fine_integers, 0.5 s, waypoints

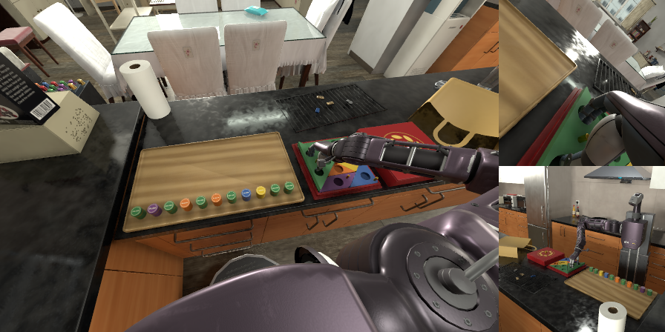R 386 -365 46, 1 1 -100, 99 -14 0, 48, tips 13 7 104, 20 68 105, 5 69 105, -9 35 47, -18 35 43. Base. Head -19 56. Camera 118 -26 547, 54 -18 -83, -32 -95 0
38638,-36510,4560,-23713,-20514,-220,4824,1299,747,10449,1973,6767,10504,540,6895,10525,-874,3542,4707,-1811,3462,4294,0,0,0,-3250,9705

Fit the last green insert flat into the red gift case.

38698,-36917,3906,-23720,-20515,-217,3362,1347,1910,10352,1967,6100,10433,519,6320,10430,-890,3557,4667,-1774,3467,4311,-9,-9,-1,-3247,9704
